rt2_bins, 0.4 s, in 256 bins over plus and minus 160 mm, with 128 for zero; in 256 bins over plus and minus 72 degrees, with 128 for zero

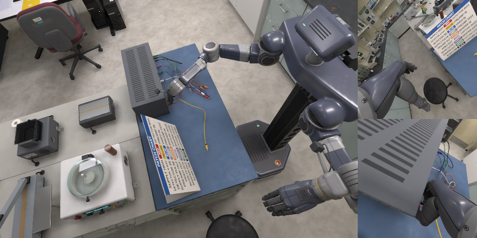R 641 -265 940, 21 20 -96, 0 -98 -20, 1, tips 18 35 105, 19 56 108, 7 45 63, -10 43 56, -22 42 51. L 375 432 1261, 0 0 -100, -100 0 0, 96, tips 15 12 123, 21 -106 124, 4 -106 125, -13 -107 122, -28 -104 102. Base. Camera 639 438 1994, -2 -47 -88, -96 26 -12

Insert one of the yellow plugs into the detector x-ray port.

0 134 129 128 128 128 128 255 129 133 125 129 123 124 128 128 128 128 128 128 128 128 128 128 128 128 128 128 128 0 128 128 128 128 128 128 128 128 128 128 128 128 128 128 128 128 128 128
